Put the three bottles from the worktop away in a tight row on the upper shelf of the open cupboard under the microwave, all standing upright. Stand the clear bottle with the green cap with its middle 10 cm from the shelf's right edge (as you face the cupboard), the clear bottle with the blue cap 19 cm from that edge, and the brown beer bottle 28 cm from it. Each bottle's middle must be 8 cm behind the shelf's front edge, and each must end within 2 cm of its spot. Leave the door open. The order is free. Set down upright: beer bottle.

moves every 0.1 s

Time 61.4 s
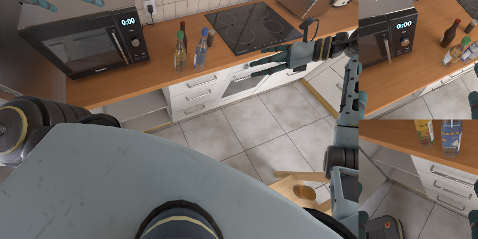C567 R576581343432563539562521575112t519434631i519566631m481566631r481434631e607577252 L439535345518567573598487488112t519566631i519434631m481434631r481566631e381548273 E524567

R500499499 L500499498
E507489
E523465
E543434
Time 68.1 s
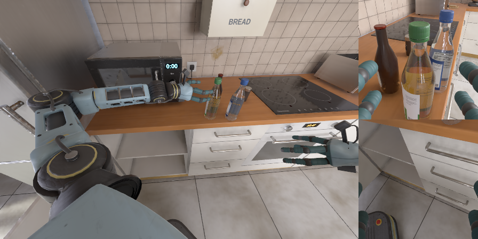C543 R602590311446563556581521555112t519434631i519566631m481566631r481434631e606585215 L529569377588521542543500410084t519550631i519450631m481450631r481550631e411553322 E540543

R500526499e500527501 L500526498e501528501
R500527499e500528501 L500527499e501528501
R500528499e500528501 L500528499e501529501
R500528499e500528501 L500528499e501529501
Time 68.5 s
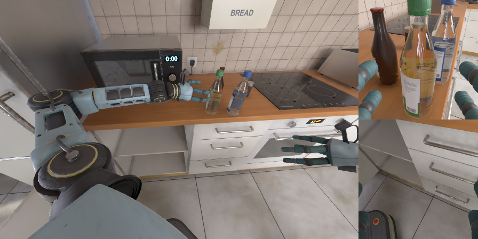C543 R602590311446563556581521555112t519434631i519566631m481566631r481434631e606585215 L529569377588521542543500410084t519550631i519450631m481450631r481550631e411553322 E540543

R499526499e500528501 L499526499e501529501
R499522499e500527502 L499522499e500528500
R500517498e500521502 L499517499e501524501
R500511498e500514502 L500511498e501516501
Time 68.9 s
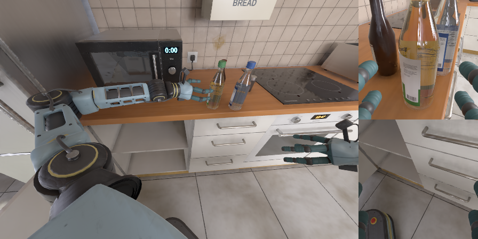C543 R602588311446563556581521555112t519434631i519566631m481566631r481434631e606584215 L529568377588521542543500410084t519550631i519450631m481450631r481550631e411553321 E540543

hold
hold
hold
R500500499 L506506502500501500500
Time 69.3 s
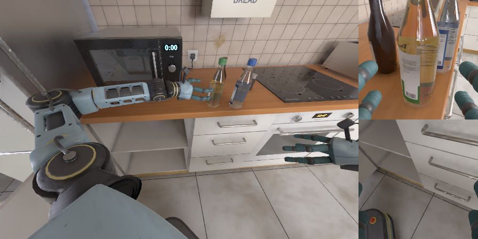C543 R602588311446563556581521555112t519434631i519566631m481566631r481434631e606584215 L529568377588521542543500410084t519550631i519450631m481450631r481550631e411553321 E540543

L513512506500502500500
L523515512500503500500
L530514515
L533509515
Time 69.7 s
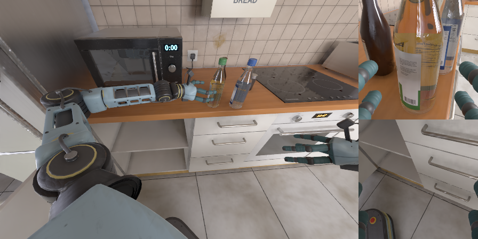C543 R602588311446563556581521555112t519434631i519566631m481566631r481434631e606584215 L535572381589521540541500409084t519550631i519450631m481450631r481550631e416555326 E540543

L531504513
L526500510
L520499508
L512499505500500500500
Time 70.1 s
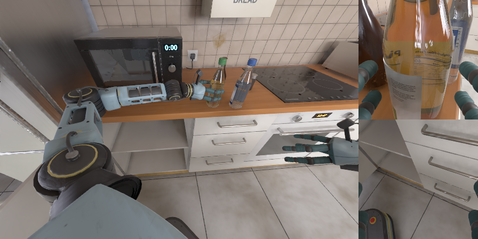C543 R602588311446563556581521555112t519434631i519566631m481566631r481434631e606584215 L545573385589521540540500409084t519550631i519450631m481450631r481550631e425557332 E540543

hold
L501499500
Lt500494500i500505500m500505500r500495500
Lt500488500i500511500m500511500r500489500
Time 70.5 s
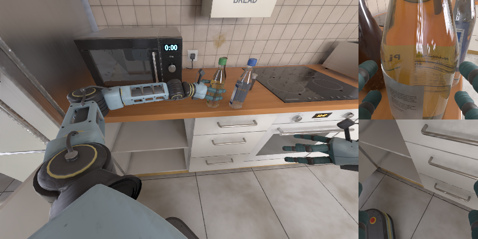C543 R602588311446563556581521555112t519434631i519566631m481566631r481434631e606584215 L546573386589521539540500409083t519550631i519450631m481450631r481550631e427557333 E540543

Lt500488500
Lt500488500i500511500m500511500r500489500
Lt500499500i500506500m500506500r500494500
Lt500495499i500507499m500507499r500493499
